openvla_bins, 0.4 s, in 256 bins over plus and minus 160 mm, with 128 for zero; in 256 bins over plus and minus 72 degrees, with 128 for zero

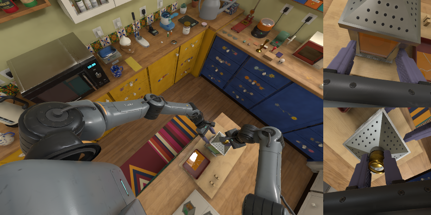R 393 208 738, 0 43 90, -30 -86 41, 27. L 340 207 848, 60 73 33, -65 68 -33, 74. Base. Camera 957, 0 -43 -90

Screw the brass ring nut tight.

128 128 128 127 128 127 134 128 128 128 128 128 128 201 128 128 128
